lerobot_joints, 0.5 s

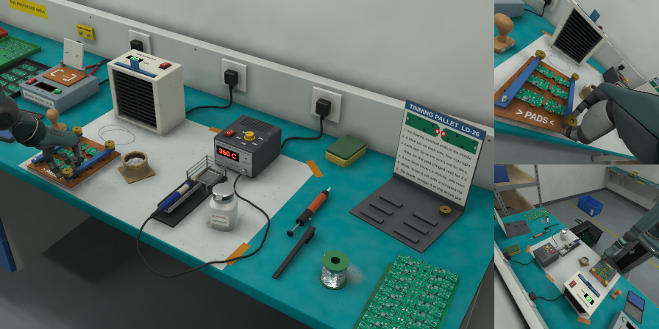R joints 1 29 135 -20 0, 508 8 49, 0 0 -100, 100 -1 0, 13, tips 15 27 125, 15 65 125, 7 45 71. Torso joints 574. Base. Camera 172 -1169 917, 47 65 -60, 81 -59 0
{"j1.pos": 0.9, "j2.pos": 28.7, "j3.pos": 134.6, "j4.pos": -20.4, "j5.pos": -0.1, "grip.pos": 13, "thumb_x.pos": 14.7, "thumb_y.pos": 27.3, "thumb_z.pos": 124.7, "index_x.pos": 15.2, "index_y.pos": 65.3, "index_z.pos": 125.4, "middle_x.pos": 6.9, "middle_y.pos": 44.8, "middle_z.pos": 70.8, "t1.pos": 573.6, "forward.pos": 0.0, "left.pos": 0.0, "turn_left.pos": 0.0}

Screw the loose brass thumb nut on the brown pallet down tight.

{"j1.pos": 0.8, "j2.pos": 28.7, "j3.pos": 134.6, "j4.pos": -20.4, "j5.pos": -0.1, "grip.pos": 5, "thumb_x.pos": -0.8, "thumb_y.pos": 33.4, "thumb_z.pos": 124.5, "index_x.pos": 31.6, "index_y.pos": 59.5, "index_z.pos": 125.2, "middle_x.pos": 6.9, "middle_y.pos": 44.7, "middle_z.pos": 70.8, "t1.pos": 573.6, "forward.pos": -0.1, "left.pos": 0.0, "turn_left.pos": 0.0}
